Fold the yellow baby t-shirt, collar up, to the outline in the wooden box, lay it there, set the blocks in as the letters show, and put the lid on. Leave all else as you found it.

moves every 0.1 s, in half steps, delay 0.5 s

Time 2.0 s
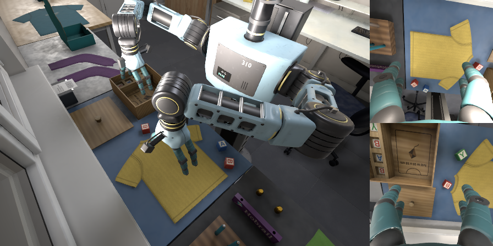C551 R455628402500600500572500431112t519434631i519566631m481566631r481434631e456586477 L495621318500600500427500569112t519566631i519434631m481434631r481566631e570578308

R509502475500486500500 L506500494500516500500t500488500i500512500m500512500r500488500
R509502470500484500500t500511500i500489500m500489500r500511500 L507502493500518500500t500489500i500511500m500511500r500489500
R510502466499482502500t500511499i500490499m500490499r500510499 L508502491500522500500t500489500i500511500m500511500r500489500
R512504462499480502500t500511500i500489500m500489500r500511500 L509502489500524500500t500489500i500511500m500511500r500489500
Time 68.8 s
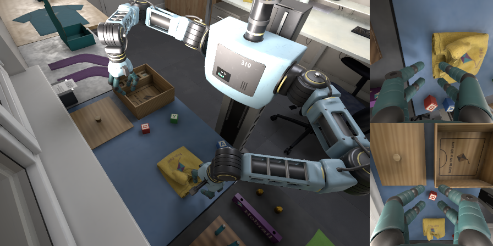C551 R445633398500600500577500564025t518480631i519521631m481520631r481480631e454589474 L522661312487598515440480578026t519521631i519479631m481479631r481521631e606601297

L514466508493502493500
L514468508494500494500
L514470508494500494500
L515470510494500494500
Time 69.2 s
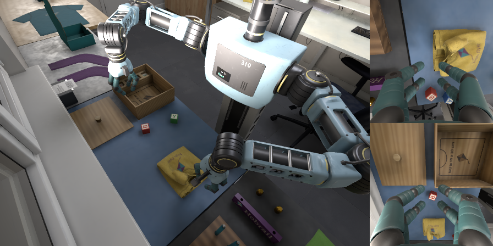C551 R445633398500600500577500564025t518480631i519521631m481520631r481480631e454589474 L525653314492599509439488579026t519521631i519479631m481479631r481521631e605597297

L515472510494500494500
L515474507494500494500
L511482505
hold
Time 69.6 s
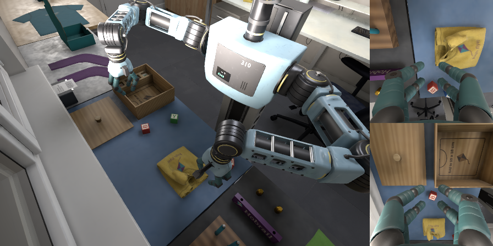C551 R445633398500600500577500564025t518480631i519521631m481520631r481480631e454589474 L527647315496600504439494579026t519521631i519479631m481479631r481521631e604595297

L503498502498500499500
hold
hold
hold
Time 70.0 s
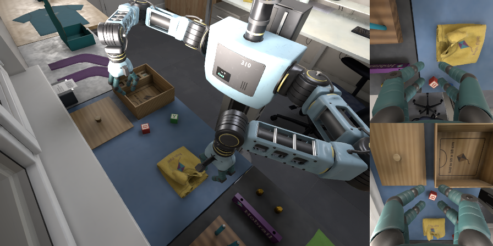C551 R445633398500600500577500564025t518480631i519521631m481520631r481480631e454589474 L529642316499600501439499579026t519521631i519479631m481479631r481521631e604593297

R508500495500494500500t500493500i500507500m500508500r500493500 L502498501
R512500489500490500500
R519500481500484500500t500494500
R524502477500480500500m500503500r500497500
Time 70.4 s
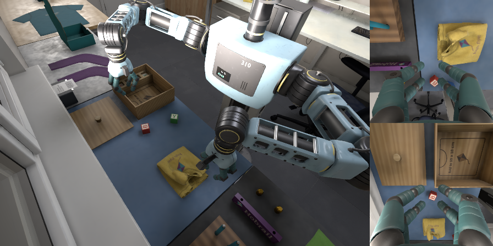C551 R445633398500600500577500564025t518480631i519521631m481520631r481480631e454589474 L529642316500600500439500579026t519521631i519479631m481479631r481521631e604592297

R528502475500478500500
R531504470500474500500
R533506466498472499500
R535506463498468499500
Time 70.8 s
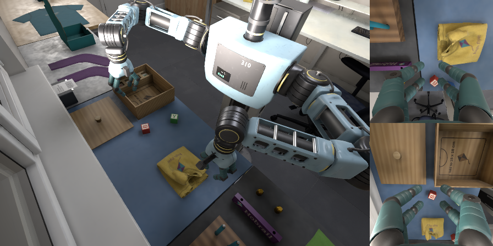C551 R446633397500600500574500568037t518474631i519527631m481527631r481474631e453588472 L529642316500600500439500579026t519521631i519479631m481479631r481521631e603592297

R536508461500466500500
R540510459500464500500
R541512457500462500500
R545514455498460499500
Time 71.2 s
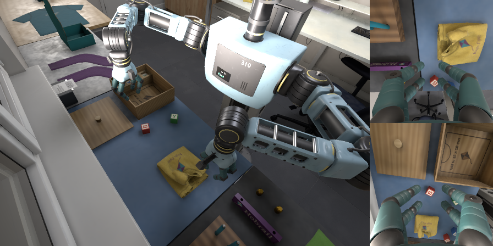C551 R450634393500600500565500576039t518473631i519528631m481527631r481473631e452587469 L529642316500600500439500579026t519521631i519479631m481479631r481521631e603592297

R546516453498458499500
R547518451498456499500
R547518451498456499500
R547520451497454501500e499492441
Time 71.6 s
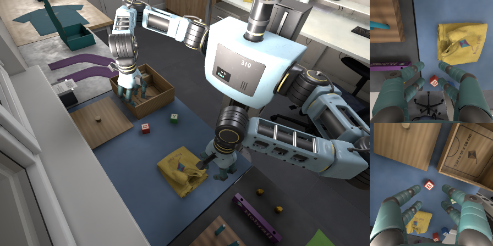C551 R456635386500600500548500588039t518473631i519528631m481527631r481473631e450586463 L529642316500600500439500579026t519521631i519479631m481479631r481521631e603592297

R549520453496456500500
R549522453492456497500
R547524454490456496500
R546526456489456495500
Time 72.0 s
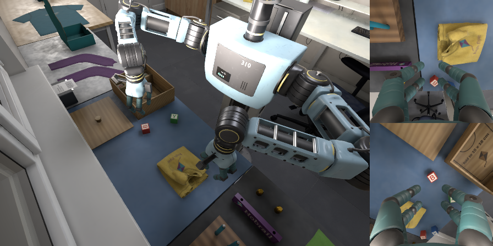C551 R464639376500600500522500598039t518473631i519528631m481527631r481473631e449585451 L529642316500600500439500579026t519521631i519479631m481479631r481521631e603592297

R546528456488456497500
R544530457488458497500
R543532458489458495500
R542534460489460495500
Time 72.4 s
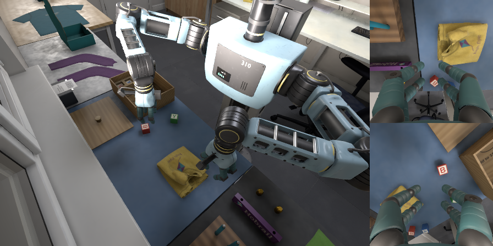C551 R472643368501600498495502600039t518473631i519528631m481528631r481473631e449584442 L529642316500600500439500579026t519521631i519479631m481479631r481521631e603592297

R540534462490462496500
R538534462490464496500
R534534465490466496500
R532536468490468496500
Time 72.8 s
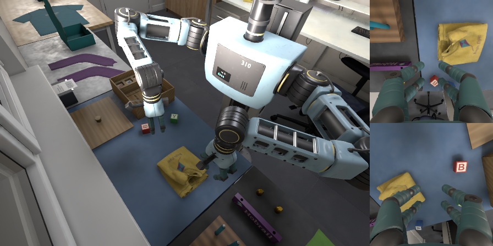C551 R480648360505600492470509595039t518473631i519528631m481528631r481473631e449587435 L529642316500600500439500579026t519521631i519479631m481479631r481521631e603592297

R528536470490474496500e508518468
R527538472492480497500
R523538474492486497500
R521538478492490497500
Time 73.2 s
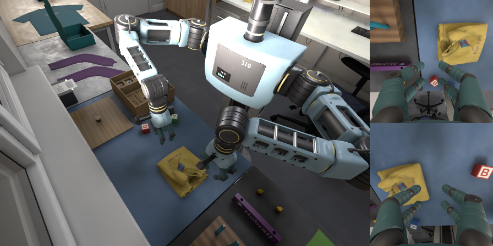C551 R486654353509599489450514586039t518473631i519528631m481528631r481473631e450591429 L529642316500600500439500579026t519521631i519479631m481479631r481521631e604592297

R519534481492492497500
R516530486
R510520492
R505510496498498499500
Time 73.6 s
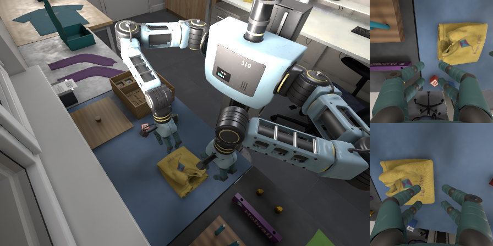C551 R491661348513598486440519577039t518473631i519528631m481528631r481473631e451594424 L530642316500600500439500579026t519521631i519479631m481479631r481521631e604592297

hold
hold
hold
hold
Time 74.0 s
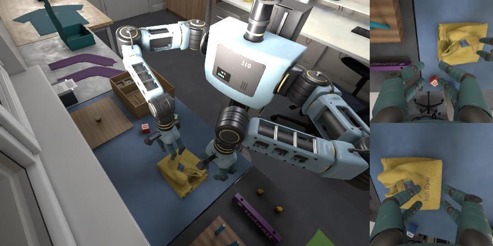C551 R493666345514598484437522575039t518473631i519528631m481528631r481473631e452597421 L529642316500600500439500579026t519521631i519479631m481479631r481521631e604592297

hold
R500498504
hold
R498500503
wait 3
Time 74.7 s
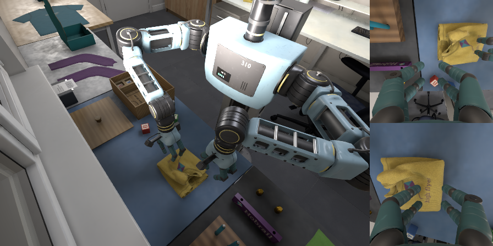C551 R494666344515597483437522574039t518473631i519528631m481528631r481473631e452597421 L530642316500600500439500579026t519521631i519479631m481479631r481521631e604592297

R501500503
R501504503
R501508503
R501510503
R501512503
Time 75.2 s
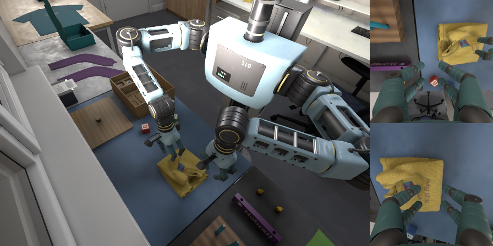C551 R493666344515597483437522574039t518473631i519528631m481528631r481473631e452597421 L530642316500600500439500579026t519521631i519479631m481479631r481521631e604592297

R501514503
R501514503
R498516503
R498516503
R500518504
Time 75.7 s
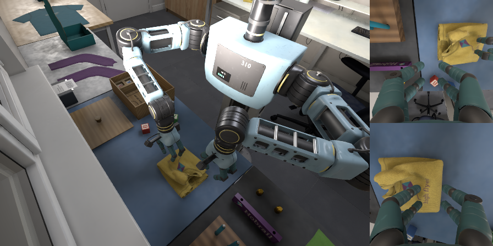C551 R493668345515597483437522574039t518473631i519528631m481528631r481473631e452598421 L530642316500600500439500579026t519521631i519479631m481479631r481521631e604592297

R501516503
R501516503
R499514502
R498512503
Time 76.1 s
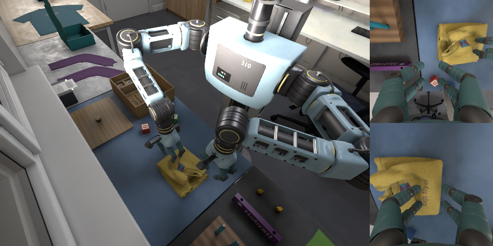C551 R493670345515597483437522574039t518473631i519528631m481528631r481473631e452599421 L530642316500600500439500579026t519521631i519479631m481479631r481521631e604592297

R500510504
R501508503
hold
hold
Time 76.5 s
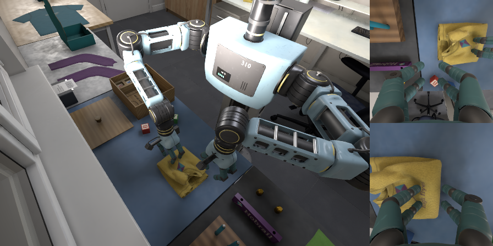C551 R493673345515597483437522574039t518473631i519528631m481528631r481473631e452600421 L530642316500600500439500579026t519521631i519479631m481479631r481521631e604592297

R501500503
hold
hold
Rr500499500
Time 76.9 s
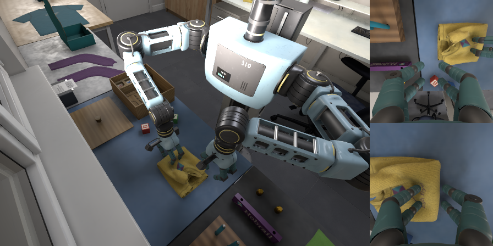C551 R493675345515597483437522574039t518473631i519528631m481528631r481473631e452601421 L530642316500600500439500579026t519521631i519479631m481479631r481521631e604592297

hold
hold
hold
hold
hold
Rr500501500
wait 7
R502500501498500499500t500505500i500495500m500495500r500505500
hold
R502500501497500498500t500505500i500495500r500505500
Rt500505500i500494500m500495500r500505500
R500500500497500498500t500505500i500494500m500495500r500505500
R500500500497500498500t500505500i500494500r500505500
R500500500495500497500t500505500i500494500m500495500r500505500
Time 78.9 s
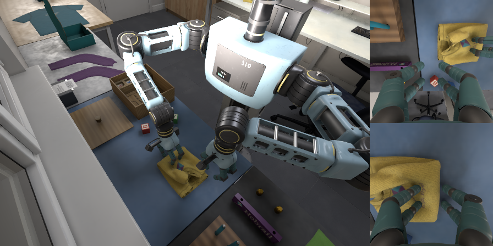C551 R493676345515597483437523574035t518475631i519526631m481526631r481474631e452602421 L530642316500600500439500579026t519521631i519479631m481479631r481521631e604592297

R502500501495500497500t500505500i500494500m500495500r500505500
R502500501495500497500t500505500i500494500r500505500
R503502499495500497500t500505500i500494500m500495500r500506500
R503502499495500497500t500506500i500494500r500506500
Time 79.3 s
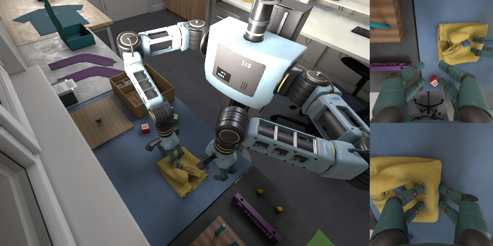C551 R493676345516597482437524574024t518480631i519520631m481521631r481478631e452602422 L530642316500600500439500579026t519521631i519479631m481479631r481521631e604592297

R503502499496500495500t500506499i500494499m500495500r500506499
R502500501496500495500t500507499i500493499m500495500r500506499
R502502501496500495500t500503499i500492499m500495500r500506499
R502502501i500497499m500495500r500506500
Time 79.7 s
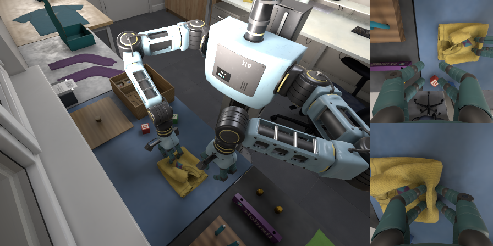C551 R493676345518596479438528573011t518486631i519513632m481515631r481484631e451603423 L530642316500600500439500579026t519521631i519479631m481479631r481521631e604592297

R503502499497500498500t500501499m500494499r500506499
R503502499497500498500m500493499r500507499
Rt500502499i500495498m500497499r500504499
Rt500506498i500490496m500492496r500509496
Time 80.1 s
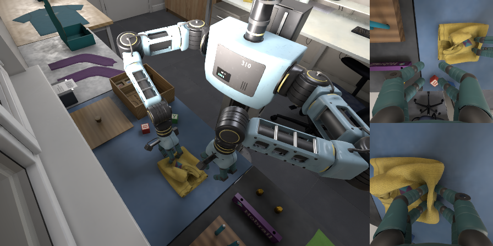C551 R493676344521595476438531572006t518489632i519512633m481511631r481488631e451604425 L530642316500600500439500579026t519521631i519479631m481479631r481521631e604592297

Rt500509497i500485494m500487494r500514494
Rt500510496i500483493m500485493r500516493
Rr500515493
hold
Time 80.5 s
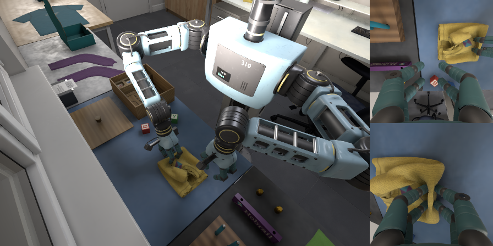C551 R494676344522594475439533572007t518489632i519512633m481511632r481489632e451604425 L529642316500600500439500579026t519521631i519479631m481479631r481521631e604592297

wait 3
R502496501t500511495i500482491m500482491r500518491
R502492501498500499500t500518491i500472484m500472484r500528484
R502486501t500523487i500465477m500466477r500534477
R501482503i500465476m500466477
R501478503498500499500m500466477
R501476503497500498500
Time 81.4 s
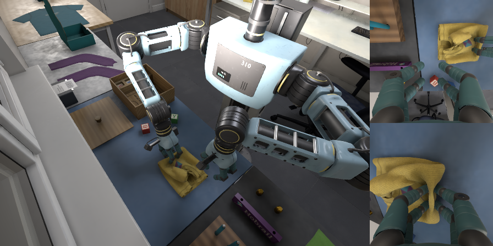C551 R494676344522594474439534571003t518490631i519510632m481510632r481491632e451604426 L530642316500600500439500579026t519521631i519479631m481479631r481521631e604592297

R501474503
R501472503497500498500
R501470503497500498500
R501466503497500498500e496482510
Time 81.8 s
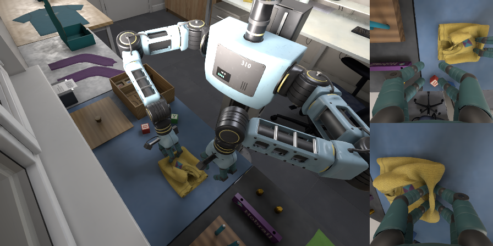C551 R494674344523594473439535571002t518491631i519509632m481509632r481491631e450604426 L529642316500600500439500579026t519521631i519479631m481479631r481521631e604592297

R501466503498500496500
R501466503498500496500
R499466502496500495500
R499466502
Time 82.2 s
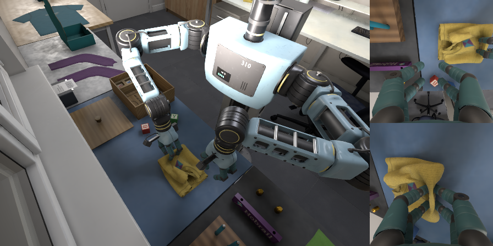C551 R494669344524593472440537571002t518491631i519508632m481509632r481491631e450602428 L529642316500600500439500579026t519521631i519479631m481479631r481521631e604592297

R501466503497500498500
R501468503497500498500
R501470503497500498500
R501474503497500498500
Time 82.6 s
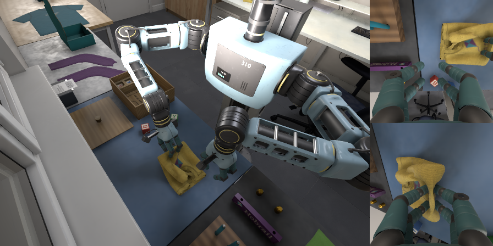C551 R494663344526592470440540570002t518491631i519508632m481509631r481491631e449599430 L530642316500600500439500579026t519521631i519479631m481479631r481521631e604592297

R501476503497500498500
R501478503
R501480503
R502484501498500499500
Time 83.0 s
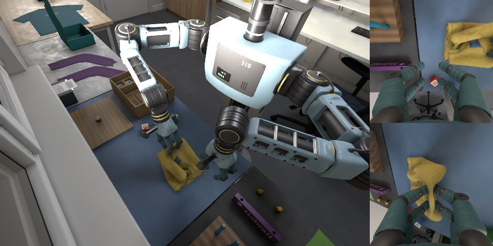C551 R494658345527591468441542569002t518491631i519508631m481509631r481491631e449598432 L529642316500600500439500579026t519521631i519479631m481479631r481521631e604592297

hold
hold
hold
hold
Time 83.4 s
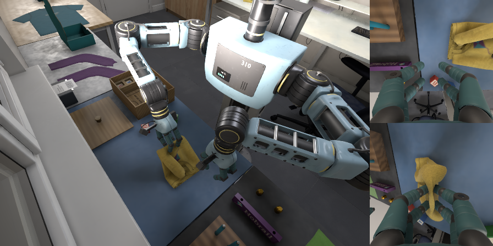C551 R493654345528590467441543569002t518491631i519508631m481509631r481491631e449597433 L529642316500600500439500579026t519521631i519479631m481479631r481521631e604592297

R501494503
R501490503
R501484503
R501482503500502500500
R501480503
R501480503
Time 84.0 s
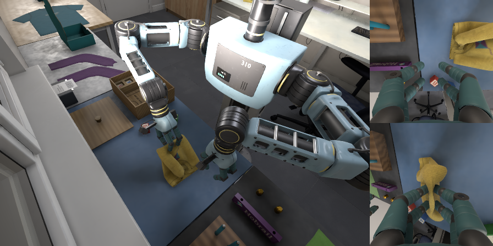C551 R494653345528590466442544568002t518490631i519508631m481509631r481491631e449596433 L529642316500600500439500579026t519521631i519479631m481479631r481521631e604592297

R500478504
R500476504500502500500
R499474506
R499474506
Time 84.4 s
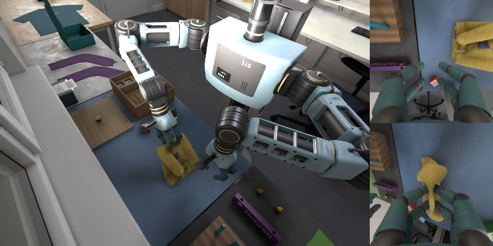C551 R493650345528590466442544569002t518490631i519508631m481509631r481491631e449595434 L529642316500600500439500579026t519521631i519479631m481479631r481521631e604592297

R497472508500502500500
R497472508
R496470510500504500500
R498470511
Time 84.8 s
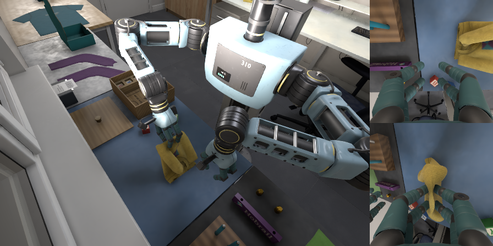C551 R493647345528590466443544569002t518490631i519508631m481509631r481491631e448594435 L529642316500600500439500579026t519521631i519479631m481479631r481521631e604592297

R497468512
R494468513501502498500
R494468513
R493466515501504498500
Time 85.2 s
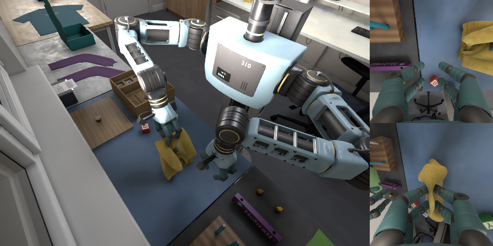C551 R493642346527590466443544570002t518490631i519508631m481509631r481491631e448592436 L529642316500600500439500579026t519521631i519479631m481479631r481521631e604592297

R493466515500510500500
R491464518502516501500e502480515
R489464521503520502500e503476518
R486462526503524502500e504472524
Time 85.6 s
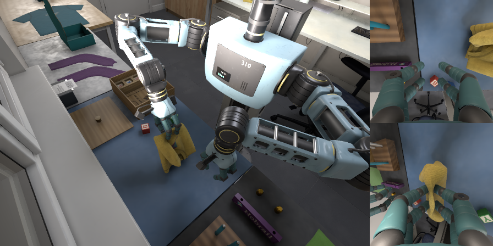C551 R492637348527590466445544571002t518490631i519508631m481509631r481491631e448590438 L529642316500600500439500579026t519521631i519479631m481479631r481521631e604592297

R481462531503526502500e504478528
R478460536504528500500
R476460539506528501500
R472460541506530501500
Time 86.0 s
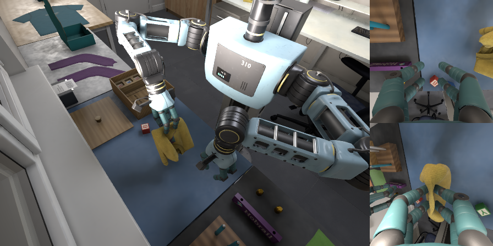C551 R490632350525590465448544574002t518490631i519508631m481509631r481491631e448589440 L529642316500600500439500579026t519521631i519479631m481479631r481521631e604592297

R470462545506530501500
R468464548506530501500
R465468552506530501500
R467474553506530501500
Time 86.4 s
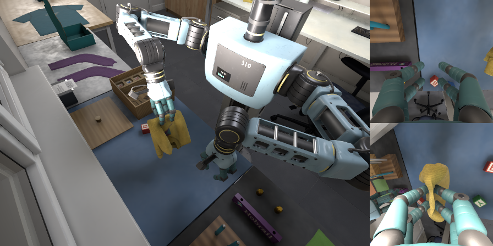C551 R487625355518591463461541582002t518491631i519508631m481509631r481491631e449584447 L529642316500600500439500579026t519521631i519479631m481479631r481521631e604592297

R466480554506530501500r500533477
R466486554508532503500
R465490556508534503500
R463492559509538501500
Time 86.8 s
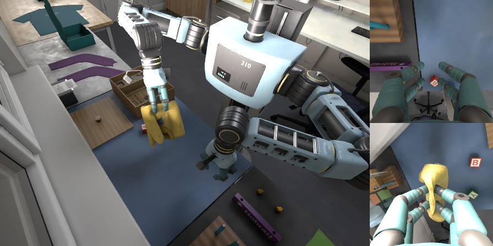C551 R481619363511592463476538589002t518491631i519508631m481509631r481492631e450582455 L529642316500600500439500579026t519521631i519479631m481479631r481521631e604592297

R464494565508538498500
R462496568508540498500
R462496573508540498500
R461496574508540498500
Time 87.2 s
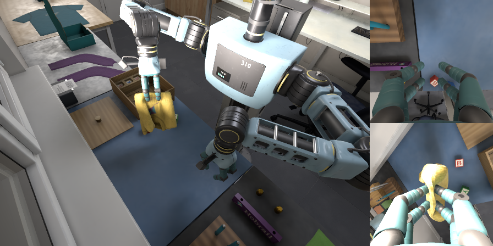C551 R475615372504594465492535593002t518491631i519508631m481509631r481492631e451583463 L529642316500600500439500579026t519521631i519479631m481479631r481521631e604592297

R463496574508538498500
R463498574508538498500
R465498570508538498500
R467498569508536498500
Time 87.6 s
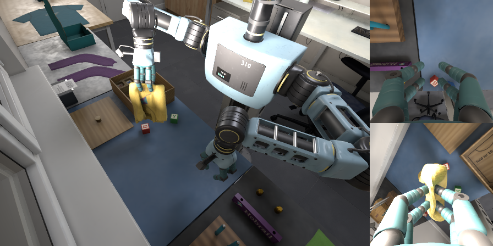C551 R469615381498595469511531594001t517491631i519508631m481509632r481492631e453585469 L529642316500600500439500579026t519521631i519479631m481479631r481521631e604592297

R470498564508534498500
R473498559508534498500
R476498553507532500500
R479498548506528499500
